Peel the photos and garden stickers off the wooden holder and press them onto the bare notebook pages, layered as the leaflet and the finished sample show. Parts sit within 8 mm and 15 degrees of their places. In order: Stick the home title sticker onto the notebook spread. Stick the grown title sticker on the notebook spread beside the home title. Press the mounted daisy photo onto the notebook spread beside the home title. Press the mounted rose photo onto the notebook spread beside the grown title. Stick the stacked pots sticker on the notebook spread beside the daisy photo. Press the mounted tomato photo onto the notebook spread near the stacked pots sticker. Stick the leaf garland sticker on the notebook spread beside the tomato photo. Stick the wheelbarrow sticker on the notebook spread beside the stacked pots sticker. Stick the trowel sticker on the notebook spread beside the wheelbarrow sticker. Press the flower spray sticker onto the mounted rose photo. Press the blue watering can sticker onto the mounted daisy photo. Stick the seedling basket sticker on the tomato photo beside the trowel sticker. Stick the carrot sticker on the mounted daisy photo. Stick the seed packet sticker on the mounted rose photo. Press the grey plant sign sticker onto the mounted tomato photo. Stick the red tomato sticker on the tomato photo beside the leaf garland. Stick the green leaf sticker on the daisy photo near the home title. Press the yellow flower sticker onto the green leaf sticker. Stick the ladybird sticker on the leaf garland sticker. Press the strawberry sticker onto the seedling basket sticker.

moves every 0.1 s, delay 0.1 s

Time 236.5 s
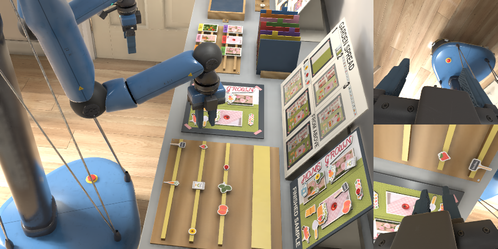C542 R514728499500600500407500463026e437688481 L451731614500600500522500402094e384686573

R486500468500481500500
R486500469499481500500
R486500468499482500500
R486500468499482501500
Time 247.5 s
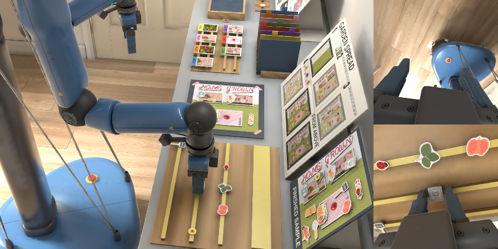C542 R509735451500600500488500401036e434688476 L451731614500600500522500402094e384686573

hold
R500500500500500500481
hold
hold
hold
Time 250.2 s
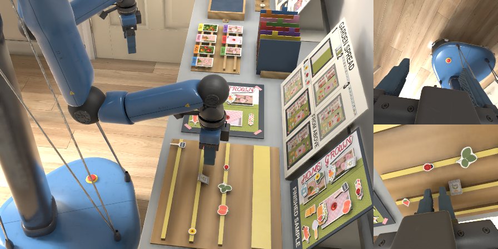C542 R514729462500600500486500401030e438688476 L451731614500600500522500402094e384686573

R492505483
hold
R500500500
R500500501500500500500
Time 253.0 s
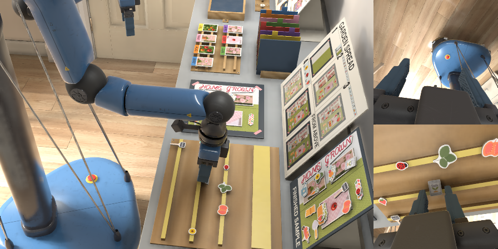C542 R512731457487599502487500401033e442668475 L452712614500600500522500402094e384667573

L499497500
hold
L500499500
hold
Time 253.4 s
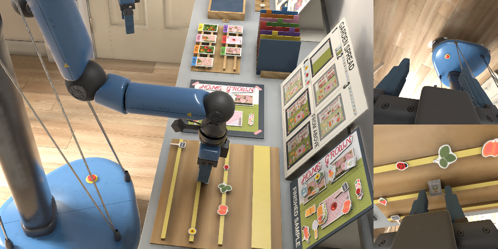C542 R512731457488599502487500401033e442667475 L451711614500600500522500402094e384666573

hold
R501501500501500507500
R501501500501501513500
R502501500501501516500
R502502500502501516500
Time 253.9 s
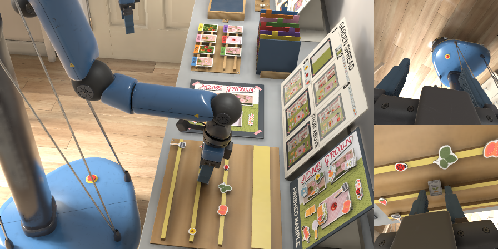C542 R512731457475597503487500401033e452665473 L451711614500600500522500402094e384666573

R501501500502501516500
R501501500502501516500
R501501500501501516500
R500501500501502515500
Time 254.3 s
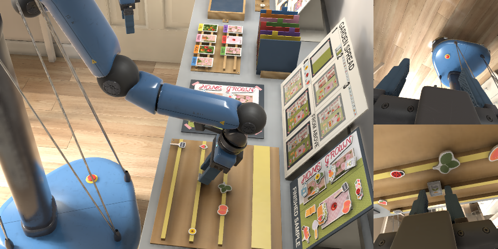C542 R513732457452587507485499401033e469657469 L451711614500600500522500402094e384666573

R498503500501501509500
R496505500
R495505500
R496504500
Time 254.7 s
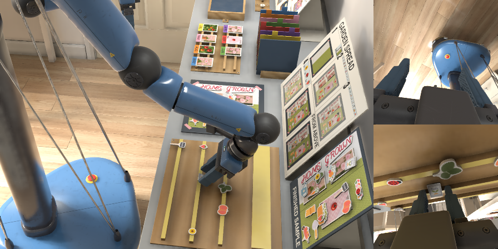C542 R512734457442581508484499401033e474654468 L452711614500600500522500402094e384666573

R498503501
R499502501
hold
R500500500500500500483
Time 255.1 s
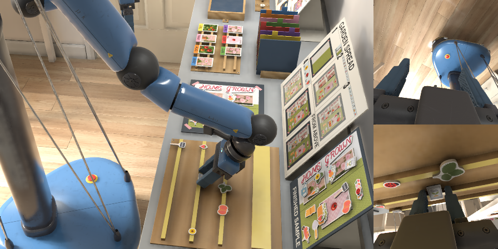C542 R511735458443581508484499401033e474654468 L451711614500600500522500402094e384666573

hold
hold
hold
hold
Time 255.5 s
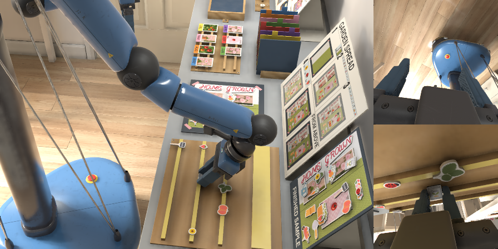C542 R511735457443582508484499401024e474654468 L451711614500600500522500402094e384666573

L500500500
R500500500500500500491
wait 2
R503495499
R505491499500500499500
R504493499499500493500
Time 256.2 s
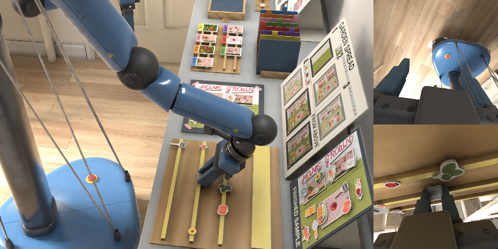C542 R512734457443582508484499401023e474654468 L451711614500600500522500402094e384666573

R500497500498500487500
R497498501498500485500
R497498501498500484500
R498499500498500484500
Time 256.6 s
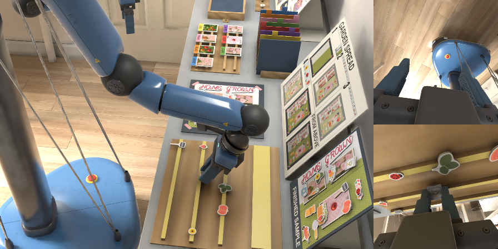C542 R512732457459591505484499401023e458662472 L451711614500600500522500402094e384666573

R498499500498500484500
R499499500498500484500
R498499500498500484500
R498498500498500484500
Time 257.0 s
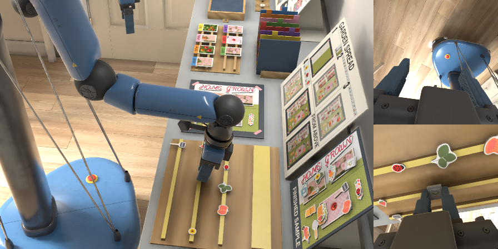C542 R512732457483599502484499401023e442667475 L452711614500600500522500402094e384666573

R498498500498500485500
R499499500499500491500
hold
hold
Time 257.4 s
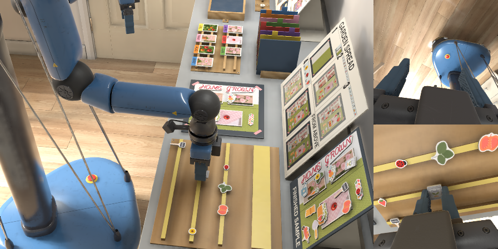C542 R511731457500600500484500401023e433668477 L451711614500600500522500402094e384666573

hold
hold
L499501500
R499499500e499504500 L499503500e500504500
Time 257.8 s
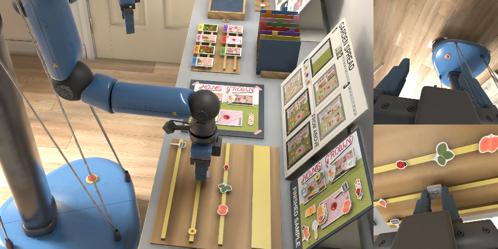C542 R511731457500600500484500401023e434668477 L452711614500600500522500402094e384666573

Re499508500 L500507500e500508500
R500499500e499512500 L501511500e500512500
Re500514500 L501514500e500514500
Re500517500 L500516500e500517500
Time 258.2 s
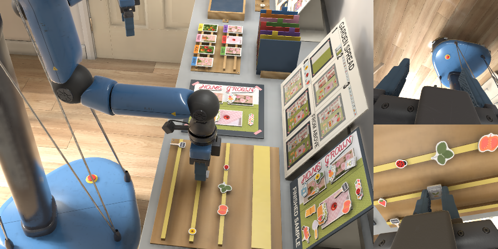C542 R511731457500600500484500401023e433673477 L451715614500600500522500402094e384671573

Re501519500 L500518500e500519500
Re501520500 L500518500e500520500
Re502519500 L500518500e500519500
Re502518499 L500518500e500518500
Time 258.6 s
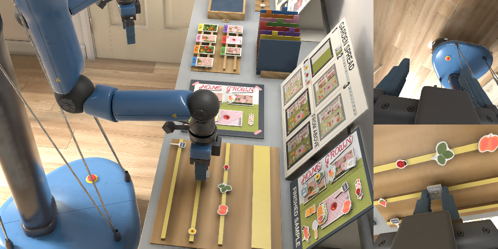C542 R511731457500600500484500401023e434681477 L452723614500600500522500402094e384680573

Re502517499 L500517500e500517500
R500500500e502514499 L500514500e500515500
R500501500e502511500 L500510500e500511500
Re501507500 L499507500e500507500
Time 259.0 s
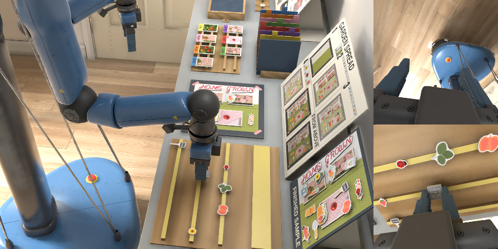C542 R511731457500600500484500401023e435688476 L452730614500600500522500402094e384686573

hold
L500501500
hold
hold
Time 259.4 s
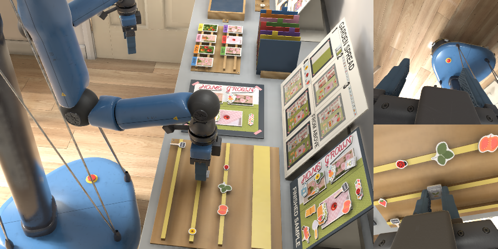C542 R511731457500600500484500401023e435688476 L451732614500600500522500402094e384687573

R505496511500502500500
R511492524500503499500
R517492536500503500500
R521494544500503500500
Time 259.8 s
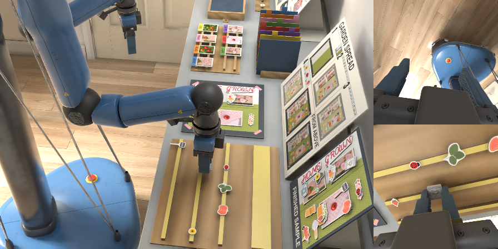C542 R516729467500600500480500402023e438688477 L451732614500600500522500402094e384687573

R523497547501503500500
R523499547501503500500
R523499547501504500500
R523499547501504499500
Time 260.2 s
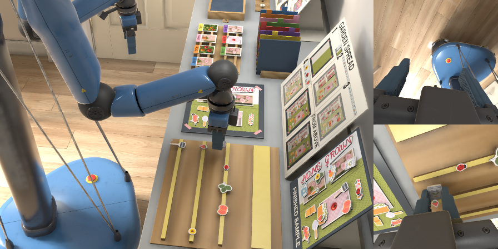C542 R526728487500600500475500403023e448686481 L452732614500600500522500402094e384687573

R523500547501503499500
R523500547500503500500
R523499547500503500500
R523499547501503500500
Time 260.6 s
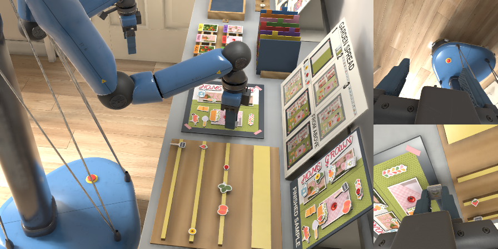C542 R536728508500600499470499404023e460682488 L452732614500600500522500402094e384687573

R523500547501503500500
R523501546501503499500
R521503543501504499500
R518506538500504500500
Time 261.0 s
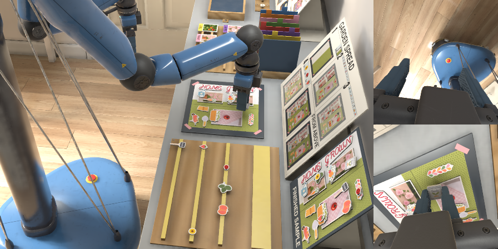C542 R546729528500600500465500406023e472674498 L452732614500600500522500402094e384687573

R514510528500503500500
R510512518501503499500
R505508508
R501502502
